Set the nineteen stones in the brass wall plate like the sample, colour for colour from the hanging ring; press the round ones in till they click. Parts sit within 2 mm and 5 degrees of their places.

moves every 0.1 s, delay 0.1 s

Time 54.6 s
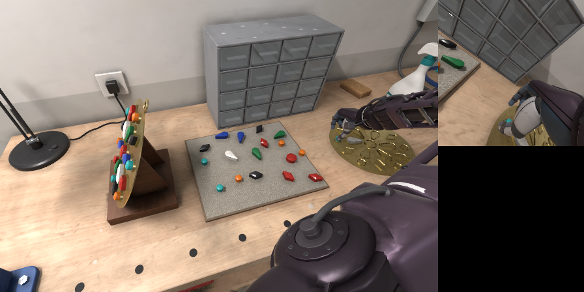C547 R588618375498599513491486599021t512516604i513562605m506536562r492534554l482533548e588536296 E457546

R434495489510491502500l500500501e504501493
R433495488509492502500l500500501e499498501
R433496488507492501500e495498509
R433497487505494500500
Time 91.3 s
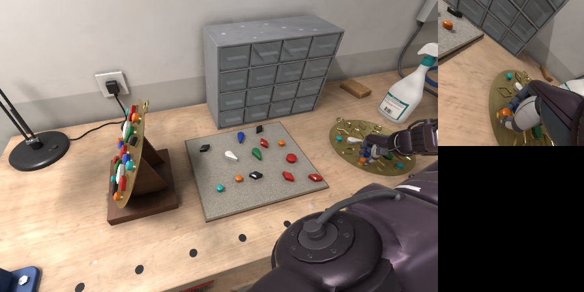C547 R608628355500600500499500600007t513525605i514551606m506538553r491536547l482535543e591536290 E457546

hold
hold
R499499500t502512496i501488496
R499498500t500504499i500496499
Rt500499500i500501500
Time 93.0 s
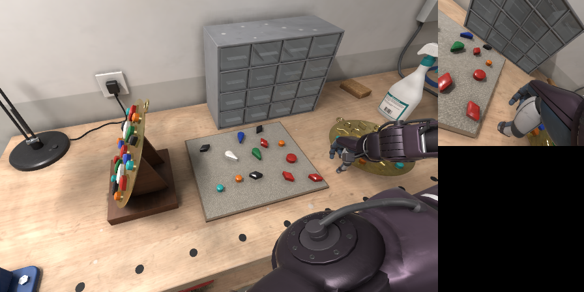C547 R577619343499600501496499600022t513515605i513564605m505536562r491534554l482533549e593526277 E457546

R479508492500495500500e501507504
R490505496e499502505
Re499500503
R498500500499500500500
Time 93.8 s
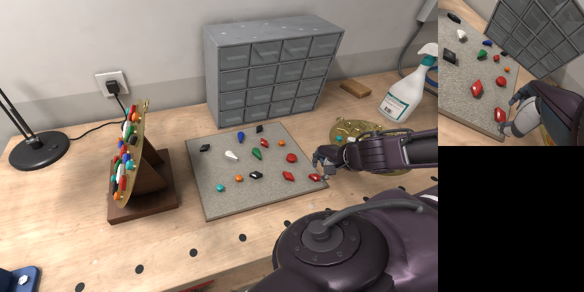C547 R567622339500600500489500599022t513516605i513563605m505536562r491534555l482533550e593529278 E457546

R499511500500502500500
R499514501t500505500
R499511501t500505500i500496500
R498506500t500505500
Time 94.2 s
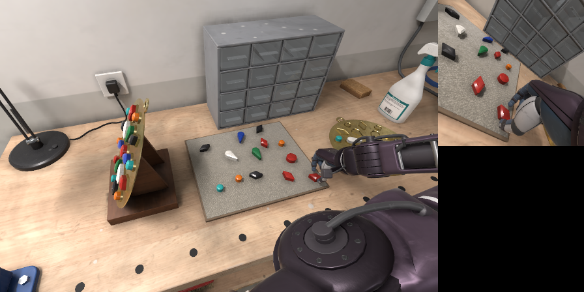C547 R567626339499600500490500600015t513520605i513560605m505536562r491534555l482533550e594532278 E457546

Rt500505500i500496500
Rt500505500i500496500
R499500500t500505500i500496500
Rt500501500i499500500
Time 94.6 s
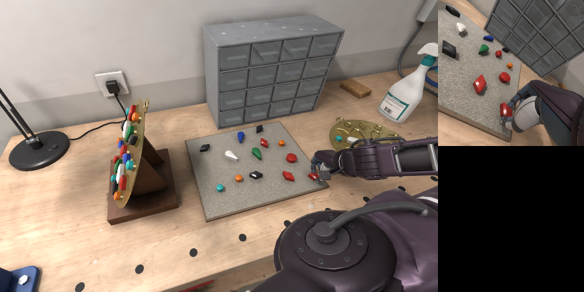C547 R567627339500600500490500600009t513525605i513556605m505536562r491534555l482533550e595534279 E457546

Rt500506498i500495499m500500499
Rt501512496i502489497m500500497r500500498l501500498
Rt501515495i502485496
Ri502486495m500500497r500500498
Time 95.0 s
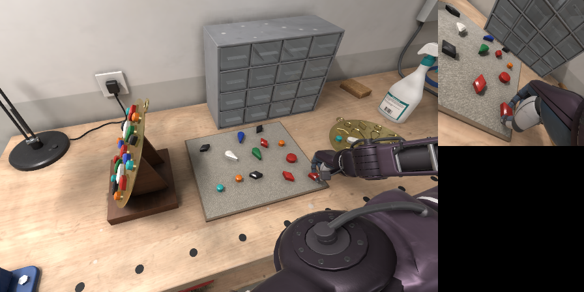C547 R567628339500600500490500600006t513527604i513555605m505536561r491534554l482533549e595534279 E457546

R499496500t501514495i502485495m500500497r500500498l501500498
R499491500r500500498
R499487500t501515495m500500497r500500498l500500498
R499486499r500500498l500500498
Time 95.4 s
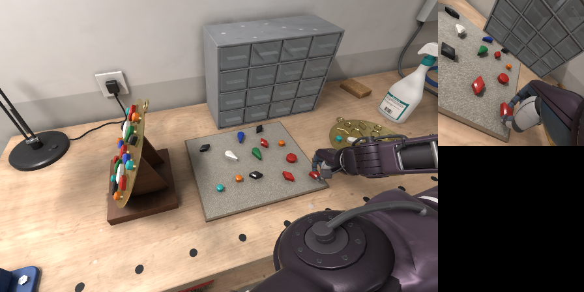C547 R567625339500600500490500600006t513527604i513555605m505537557r491534552l483533547e594532278 E457546

R498489500
R498494500m500500498r500500498l500500498
hold
Rm500500498r500501498l500501499
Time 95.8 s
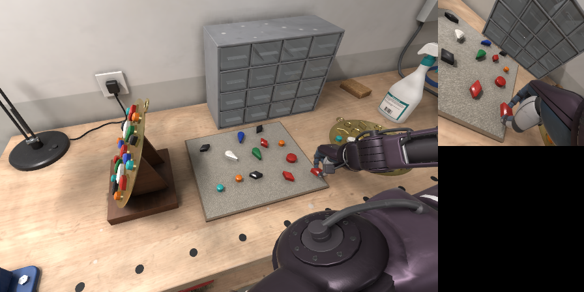C547 R567622339500600500490500600006t513527604i513555605m505537555r492534549l482533544e593528278 E457546

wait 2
Rm500501499r500501499l500501499 B498495500
B494487500
B488477500
B484469500
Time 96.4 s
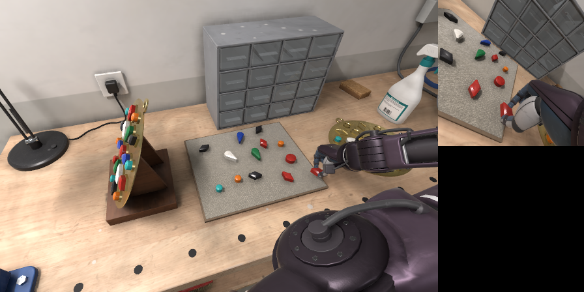C547 R567622339500600500490500600006t513527604i513555605m505537553r492535548l482535543e595529278 E457546

B480461500
B476454500
B474448499
B472445499
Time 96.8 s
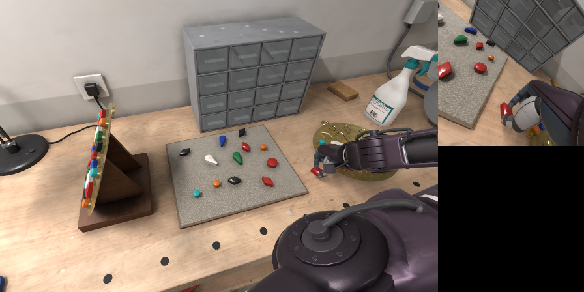C547 R567622339500600500490500600006t513527604i513555605m505538553r492535548l482535543e594529278 E457546

B471442499
B470442500
B471442500
B472445500
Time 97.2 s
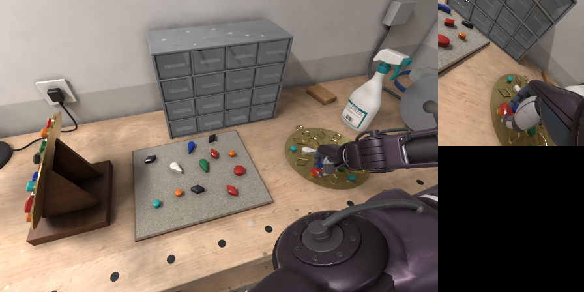C547 R567622339500600500490500600006t513527604i513555605m505538553r492535548l482535543e593529278 E457546

B474449500
B477454500
B480461500
B485470499
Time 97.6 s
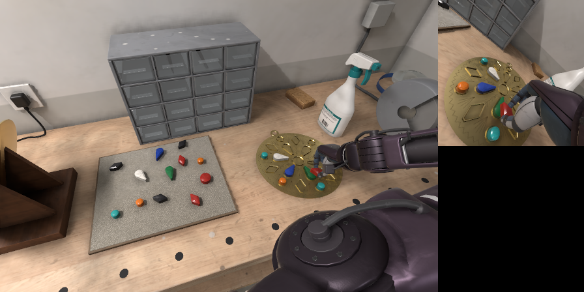C547 R566622339499600500490500600006t513527604i513555605m505538553r492535548l482535543e593528277 E457546

B489478500
B494487500
hold
hold
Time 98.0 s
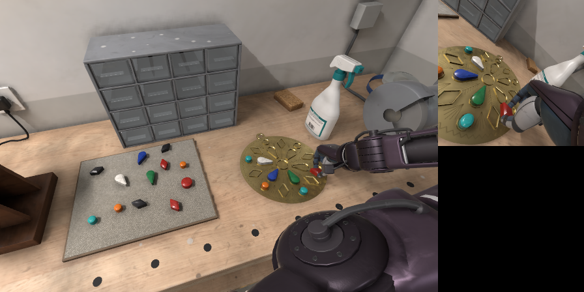C547 R566622339499600500490500600006t513527604i513555605m505538553r492535548l482535543e592528277 E457546

hold
hold
hold
hold
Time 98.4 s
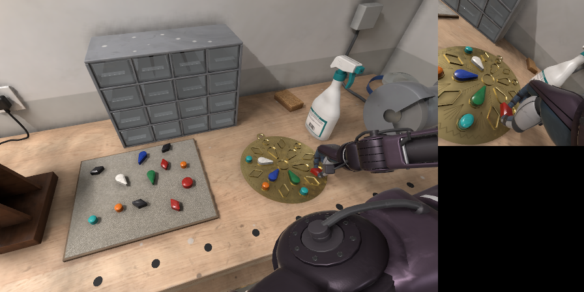C547 R567622339500600500490500600006t513527604i513555605m505538553r492535548l482535543e594529278 E457546

hold
hold
R499499502500497500500
R499498506500494500500
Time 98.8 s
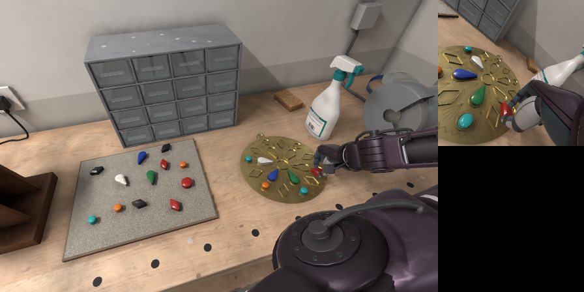C547 R567622339500600500490500600006t513527604i513555605m505538553r492535548l482535543e593529278 E457546

R500497512500487500500
R501496518500481499500
R502495523500477499500
R501496526500474499500
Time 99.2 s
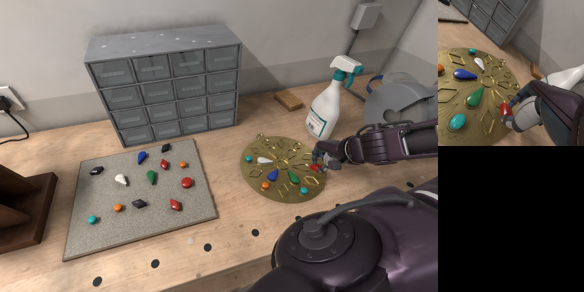C547 R567621344500600500474500597006t513527604i513555605m505538553r492535548l482535543e591526282 E457546

R501498528501473499500
R501501527501474500500
R501504524500477501500
R500506519500481501500
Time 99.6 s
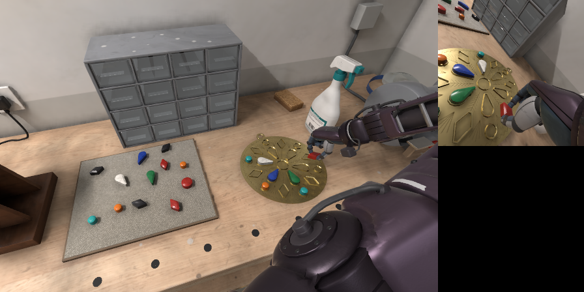C547 R568620354501600500442500581006t513527604i513555605m505538553r492535548l482535543e586526293 E457546

R499506512500486500500
R498505506500491500500
R499503502500496500500
hold
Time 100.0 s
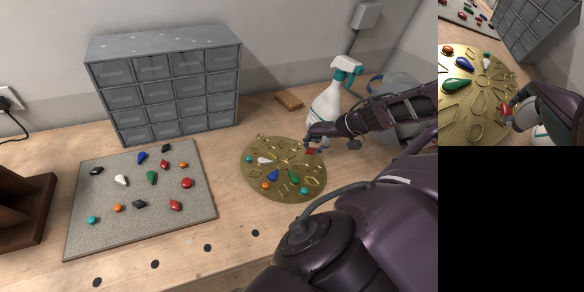C547 R568623360500600500426500567006t513527604i513555605m505538553r492535548l482535543e584531300 E457546

hold
hold
R498505500500499499500
R498511500
R499514500
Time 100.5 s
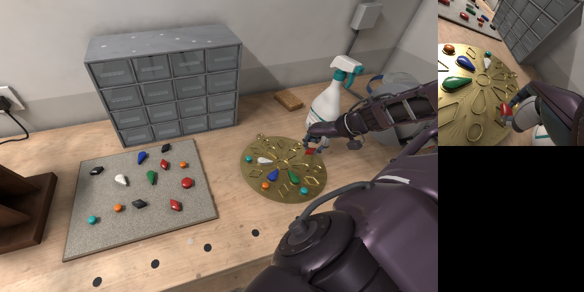C547 R568624360500600500425500566006t513527604i513555605m505538553r492535548l482535543e584532301 E457546

R500511500
R501507500
hold
R498500499
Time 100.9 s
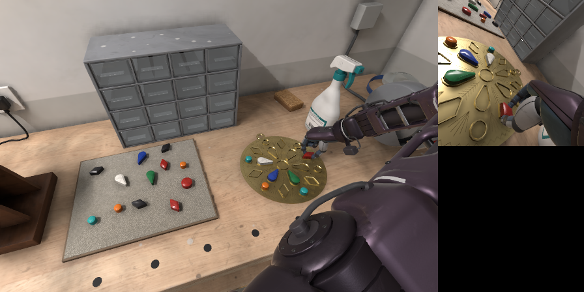C547 R569628360500600500425500566006t513527604i513555605m505538553r492535548l482535543e584536302 E457546

R497500498
R498501499
hold
hold
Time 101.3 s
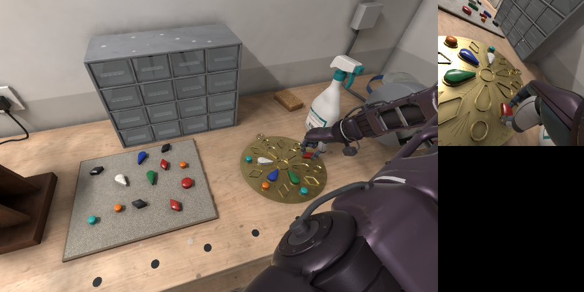C547 R568629360501600500425500566006t512527604i513555605m505538553r492535548l482535543e584536302 E457546

R499500500
hold
hold
R499499500t500507498i501492498
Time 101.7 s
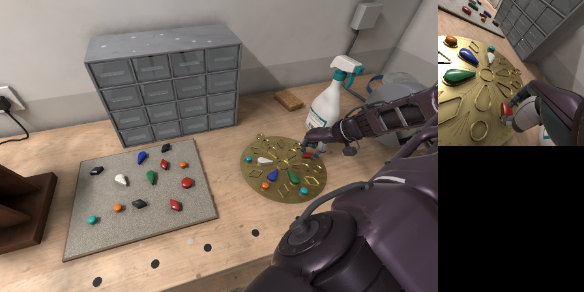C547 R568629360500600500425500566006t512527604i513555605m505538553r492535548l482535543e584536302 E457546

R499498500t500501500i500499500
Rt500498500i500502500
R499497499t500496500i500504500
R499491499t500490500i500508500m500499502r500500501l500500501
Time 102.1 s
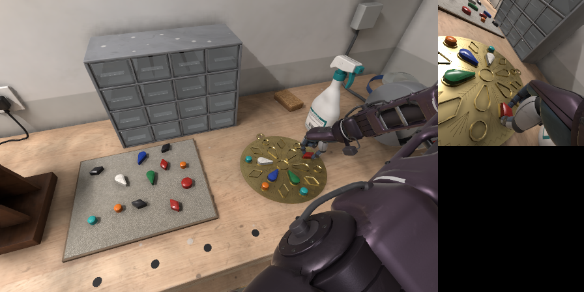C547 R568628360500600500425500566009t512525605i512556605m505538553r492535548l482535543e584536302 E457546

R496483499501500500500t500490500i500508500m500500505r500499504l501498502
R482476498503500502500t500493500i500504500m500500505r500499503l500498504
R465475496506499504500m500500505r500498503l500499503
R448480494509499506500m500500505r500499504l500500502
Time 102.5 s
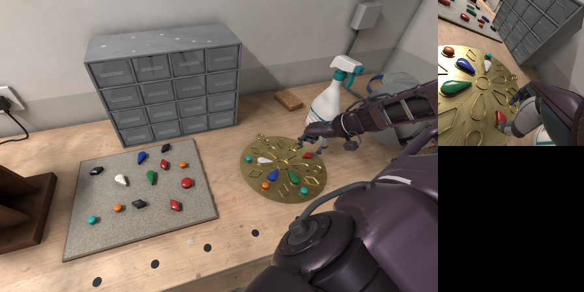C547 R564622360499600502425498566022t512516605i512564605m505537557r492534551l482533546e584531300 E457546

R437487492511499507500l500501503
R432492490510499507500m500500503r500501503
R432495489509499506500r500500502l500500501
R431497489508499505500l500500501
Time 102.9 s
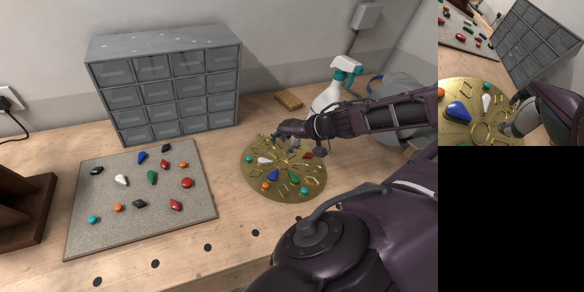C547 R540617357490598516425482563022t512515605i512563605m505537562r492534555l482534549e587532295 E457546

R430499489506498504500l501499501
R431501489503498502500
R433502491500498500500
R434503492497498498500
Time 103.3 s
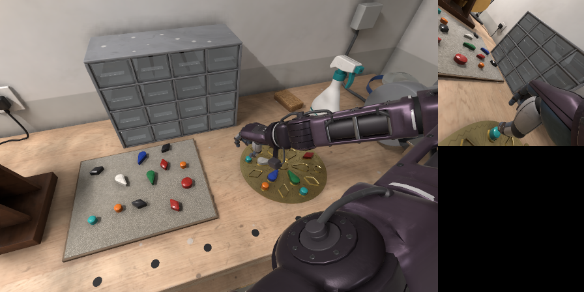C547 R513616353486597522424475561022t512515605i512563605m505537562r492533555l482533550e587543301 E457546

R435505494494498496500
R438506496492497494500
R441507497490496492500
R446507499489495492500
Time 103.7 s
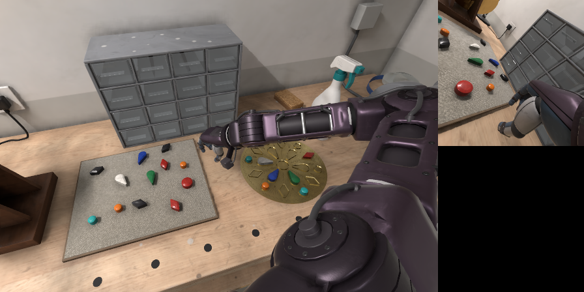C547 R488619351492599513421485560022t512515605i512563605m505537562r492533556l482533550e576558316 E457546

R453507500490495493500
R466507501493495495500
R479506500497496498500
R491503499499498499500
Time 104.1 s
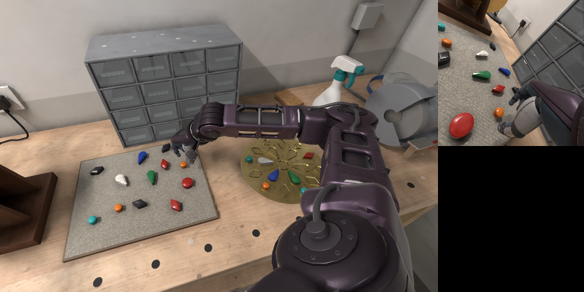C547 R472622351500600500416500555022t512515605i512563605m505537562r492533556l482533550e559573325 E457546

R497501499
hold
hold
hold
R500504498501500501500t500505500i500495500
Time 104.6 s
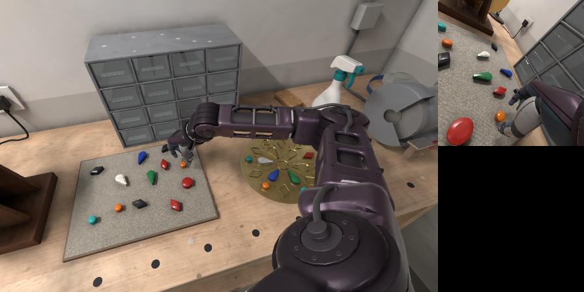C547 R471622351500600500416501554022t512515605i512563605m505537562r492533556l482533550e556574326 E457546

R500510497
R500513498t500505500i500495500
R500511499t500505500i500495500
R500507499t500504500i500495500
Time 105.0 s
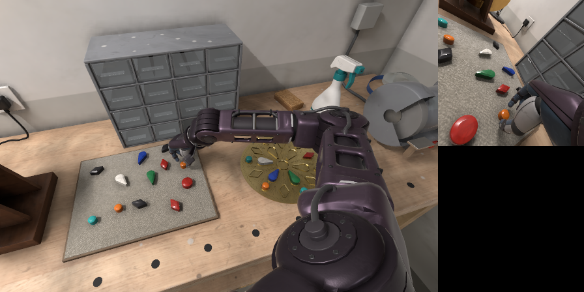C547 R471626351500600500416499554015t512520605i513558605m505537562r492533556l482533550e557576326 E457546

Rt500504500i500495500
Rt500504500i500495500
Rt500504500i500495500
Rt500501500i500499500
Rt501506498i501494498m500500499
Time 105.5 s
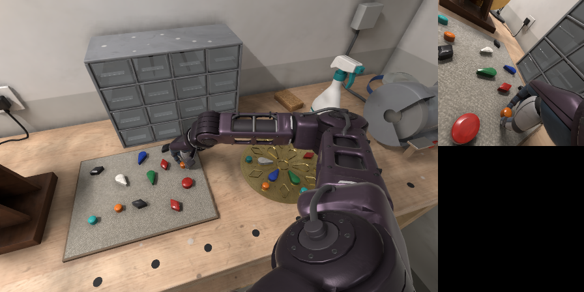C547 R471627351500600501416499554008t512524605i513553606m505537562r492533556l482533550e557576326 E457546

Rt501512496i502489496m500500497r500500498l500500498
Rt502515495i503485495
Rm500500497r500500497
R499494499t501515496m500500497l501500498
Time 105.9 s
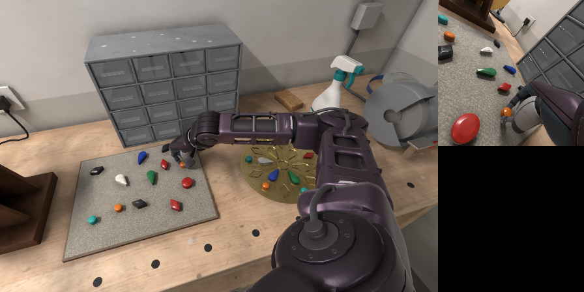C547 R471627351500600501416499554006t513526604i513552605m506537560r492533554l482533548e557576326 E457546

R499486499r500500498
R508480503500498500500t502514496m500500497r500500498l501500498
R525481509500495500500
R541483515500494501500i501485494m500500498r500500498l500500498
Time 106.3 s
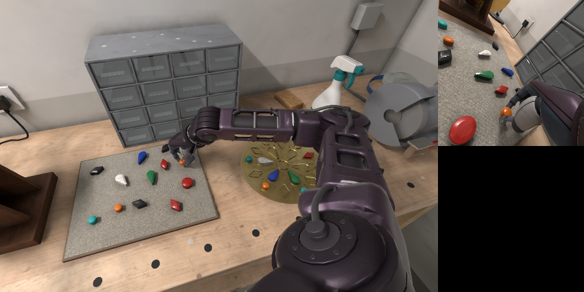C547 R472623351500600500415500553006t512526604i514552605m506537557r492533552l483533546e558574326 E457546

R552487518500494501500m500500498r500500498
R555489519500496501500
R555491519
R552493517500499500500t502515495i502486495m500501498r500501498l500501499
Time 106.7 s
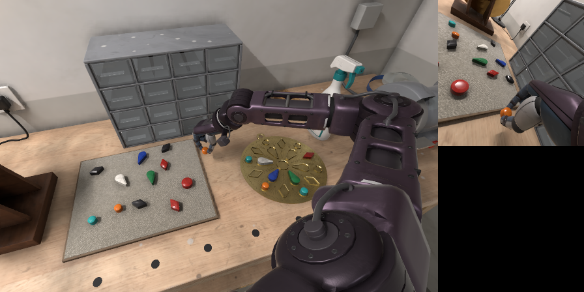C547 R490618358498600500412498547006t513526604i513551605m506537554r492533550l482533545e571562319 E457546

R551495517
R549498517
R547501518
R546506519500500499500
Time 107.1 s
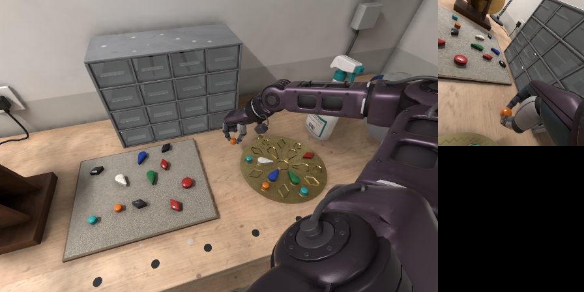C547 R511616365498600501411498546006t513526604i513552605m506538553r492534548l482534544e579552313 E457546

R544509519500500498500r499501499l500501499
R541512518
R536513516500499499500
R528512513500498499500
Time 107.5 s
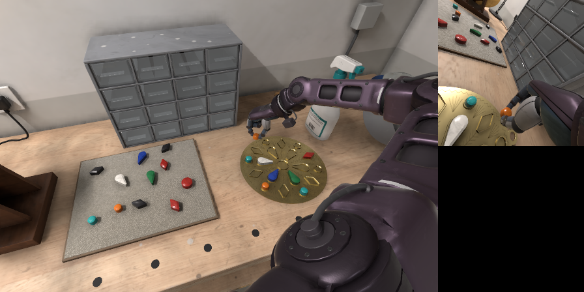C547 R529619373499600500411499546006t513526604i513552605m506538553r492535547l482535543e581550310 E457546

R516508508r500501500
R507505503
hold
R500500499
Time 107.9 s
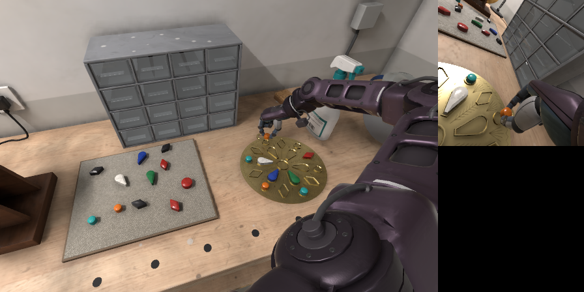C547 R537623377500600500410500545006t513526604i513552605m506538553r491535547l482535543e580552311 E457546

hold
hold
R499505500
R499511500
R499512500
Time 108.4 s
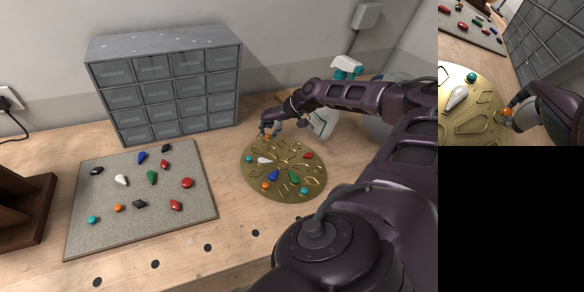C547 R537624377500600500410500545006t513526604i513552605m506538553r491535547l482535543e580553312 E457546

R499509500
R499506500
R499505499
hold
